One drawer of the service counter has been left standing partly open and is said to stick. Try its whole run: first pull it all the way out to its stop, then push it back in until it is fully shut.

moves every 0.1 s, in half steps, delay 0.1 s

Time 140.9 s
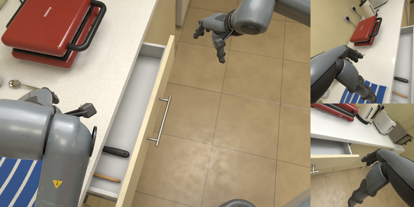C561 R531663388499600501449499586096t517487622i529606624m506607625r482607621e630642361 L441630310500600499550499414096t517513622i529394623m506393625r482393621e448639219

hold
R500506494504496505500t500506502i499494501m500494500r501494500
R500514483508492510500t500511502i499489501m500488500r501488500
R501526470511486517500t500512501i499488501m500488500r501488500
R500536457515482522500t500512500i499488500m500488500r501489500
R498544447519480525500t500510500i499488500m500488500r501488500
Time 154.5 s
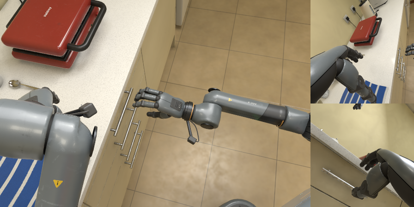C561 R478706359416550523452413513062t517507623i527586624m506587625r484587621e617705336 L441630310500600499550499413096t517513622i529394623m506393625r482393621e448639219

hold
R499502498
hold
hold
hold
hold
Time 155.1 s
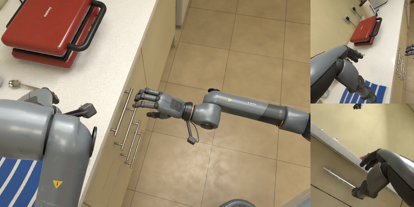C561 R478707359416550523452413513062t517507623i527586624m506587625r484587621e617705336 L441630310500600499550499414096t517513622i529394623m506393625r482393621e448639219

hold
hold
hold
hold
hold
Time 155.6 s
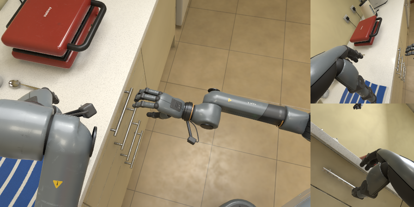C561 R478707359416550523452413513062t517507623i527586624m506587625r484587621e617705336 L441630310500600499550499414096t517513622i529394623m506393625r482393621e448639219

hold
hold
hold
hold
hold
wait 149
done
